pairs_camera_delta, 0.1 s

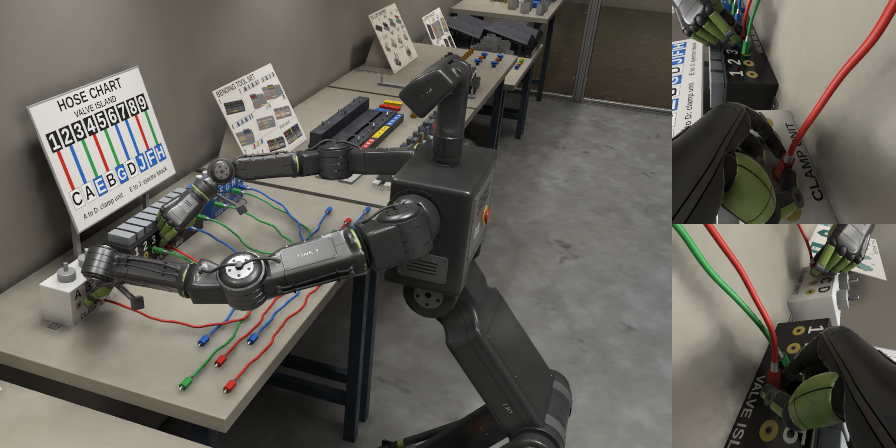R -426 43 1968, -57 66 50, -36 35 -87, 0, tips 27 42 122, 15 61 125, 6 45 63, -10 43 56, -22 42 51. L -533 166 1725, -61 60 51, -33 39 -86, 6, tips 20 -33 106, 18 -62 109, 6 -46 62, -10 -43 56, -22 -41 51. Base. Camera 1804, 5 -90 -43

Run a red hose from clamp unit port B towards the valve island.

R: position x=+1 y=+1 z=+1 rotation rx=+0.1 ry=+0.2 rz=+0.3 thumb thumb_x=-2 thumb_y=-3 thumb_z=+1 index index_x=+0 index_y=+1 index_z=+0 middle middle_x=+0 middle_y=-1 middle_z=+1 ring ring_x=+0 ring_y=+0 ring_z=+0 little little_x=+0 little_y=+0 little_z=+0 | L: position x=+0 y=+1 z=+1 rotation rx=-0.1 ry=+0.1 rz=-0.2 grip=+8 thumb thumb_x=-2 thumb_y=+6 thumb_z=+1 index index_x=-1 index_y=-6 index_z=-1 middle middle_x=+0 middle_y=+1 middle_z=+6 ring ring_x=+0 ring_y=+2 ring_z=+5 little little_x=+1 little_y=+2 little_z=+5 | base forward=+0 left=+0 turn_left=+0.0
